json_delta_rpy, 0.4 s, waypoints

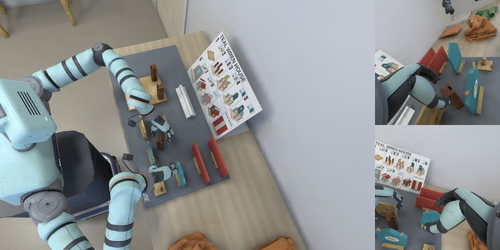R 500 -219 263, 13 43 -89, 96 -29 0, 48, tips 13 9 104, 18 70 105, 4 70 105. L 536 -79 152, -15 -21 -97, -81 59 0, 47, tips 13 -9 104, 18 -69 105, 3 -69 105. Base. Camera 463 -379 1044, 20 33 -92, 94 -34 9

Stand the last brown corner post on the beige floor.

{"right": {"position": {"x": 0.2, "y": 2.5, "z": 0.4}, "thumb": {"thumb_x": 0.1, "thumb_y": -0.1, "thumb_z": 0.4}, "index": {"index_x": 0.0, "index_y": 0.2, "index_z": 0.0}, "middle": {"middle_x": 0.0, "middle_y": -0.4, "middle_z": -0.7}}, "left": {"position": {"x": 0.5, "y": 1.6, "z": 0.0}, "thumb": {"thumb_x": 0.1, "thumb_y": 0.2, "thumb_z": 0.0}, "index": {"index_x": 0.0, "index_y": -0.2, "index_z": 0.0}, "middle": {"middle_x": 0.0, "middle_y": -0.2, "middle_z": 0.0}}, "base": {"forward": -0.2, "left": 0.1, "turn_left": 0.0}}
